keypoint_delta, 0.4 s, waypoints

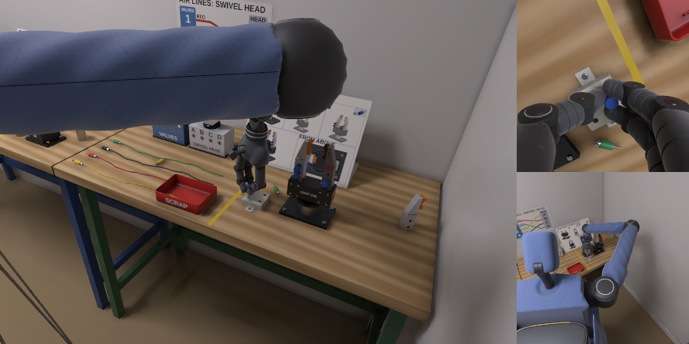R 6 607 861, -5 100 6, -53 -8 84, 0, tips 0 -7 176, 15 9 177, -15 12 178. Base. Camera 673, 3 54 84, 100 -5 0

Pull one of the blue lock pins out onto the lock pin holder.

R501510499500499499500499499t500507497i500496499m500493498 B500500500
